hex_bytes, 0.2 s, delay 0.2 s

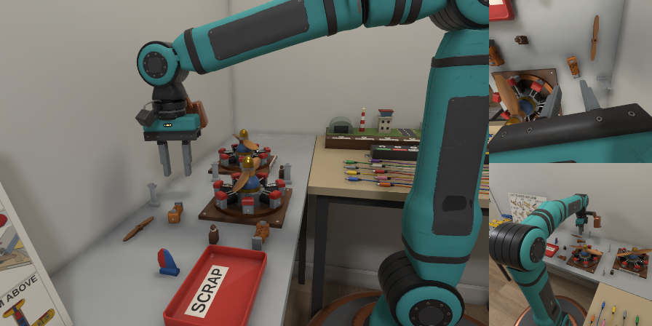R -156 227 629, 1 100 0, -99 1 10, 36. Camera 341, -1 32 95, 100 3 0

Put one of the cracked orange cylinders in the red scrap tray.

80A807894800800800AC5
